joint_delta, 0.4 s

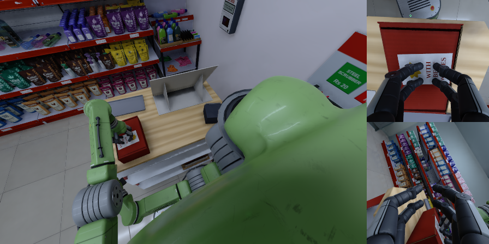R joints -70 -15 36 60 -79 -73 145, 447 166 959, 99 16 7, -1 -37 93, 19, tips 18 -18 146, 18 17 147, -18 17 147, -18 -17 147. L joints -24 2 73 30 51 -133 -33, 520 -5 952, -1 -3 -100, 29 96 -3, 18, tips 19 17 147, 18 -17 146, -18 -17 146, -18 17 146. Torso joints 747. Base. Head -41 57. Camera 86 -45 1580, 41 -36 -84, -65 -76 0

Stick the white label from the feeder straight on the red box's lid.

R502498506496499503500500t500500501i500500500m500500500r500499500 L502501473516490517486501t500500500i500499500r500500500 T499 B500500500
